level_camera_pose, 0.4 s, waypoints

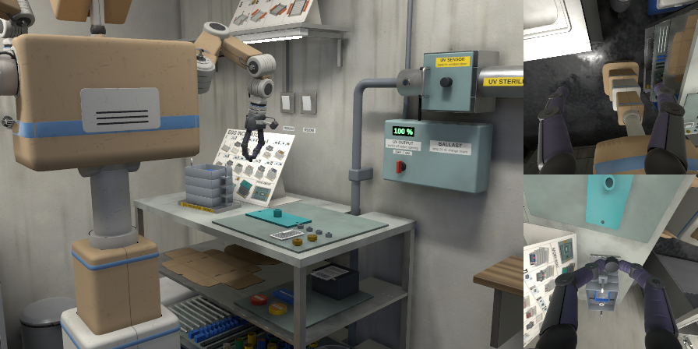R -37 239 1702, -14 98 12, -62 0 -78, 16, tips 0 -15 146, 0 18 146. L -746 60 1551, 0 100 1, 82 0 58, 126, tips 0 75 146, 0 -74 147. Base. Camera 458, 0 18 98, 100 1 0
R491560675486598512438500422016t500500500i500500500 L313515638500600501582500558126t500500500i500500500 B500500500

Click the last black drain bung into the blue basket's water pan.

R465560703485598512436500423001t500515494i500478491
